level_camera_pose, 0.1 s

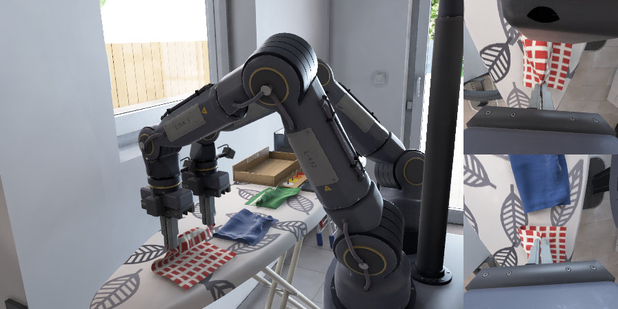R -76 397 883, 0 100 1, 81 0 -58, 2. L -150 399 781, 0 100 0, 81 0 -59, 2. Base. Camera 1399, -1 26 96, 100 5 0
R481599471500600501581500442002 L462600445500600500581500441002 B500500500

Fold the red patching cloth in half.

R486606466500600501579500438000 L466606441500600501578500438000
